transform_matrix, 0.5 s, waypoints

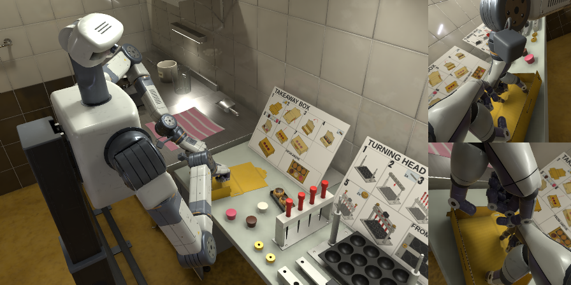R 421 52 15, 0 1 -100, 90 44 0, 48, tips 15 4 125, 15 90 126, 6 44 74, -9 40 66, -21 40 59. L 396 119 71, 13 -17 -98, -59 78 -21, 20, tips 16 -23 106, 17 -71 107, 6 -44 73, -10 -40 65, -21 -39 59. Base. Camera -112 -909 953, 41 73 -55, 85 -52 -6
right matrix: -0.444 0.896 0.002 0.421 0.896 0.444 0.005 0.052 0.004 0.005 -1.000 0.015; gripper: 0.048; thumb: 0.015 0.004 0.125; index: 0.015 0.090 0.126; middle: 0.006 0.044 0.074; ring: -0.009 0.040 0.066; little: -0.021 0.040 0.059
left matrix: -0.794 -0.594 0.128 0.396 -0.608 0.775 -0.170 0.119 0.002 -0.213 -0.977 0.071; gripper: 0.020; thumb: 0.016 -0.023 0.106; index: 0.017 -0.071 0.107; middle: 0.006 -0.044 0.073; ring: -0.010 -0.040 0.065; little: -0.021 -0.039 0.059
base: 0.000 0.000 0.000

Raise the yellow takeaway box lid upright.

right matrix: -0.245 0.968 -0.050 0.402 0.969 0.245 -0.011 0.071 0.002 -0.052 -0.999 0.060; gripper: 0.051; thumb: 0.016 0.002 0.125; index: 0.015 0.091 0.125; ring: -0.010 0.041 0.066
left matrix: -0.887 -0.452 0.097 0.507 -0.461 0.877 -0.134 0.103 -0.025 -0.164 -0.986 0.071; thumb: 0.016 -0.022 0.106; index: 0.016 -0.072 0.108; middle: 0.006 -0.044 0.074; ring: -0.010 -0.040 0.066
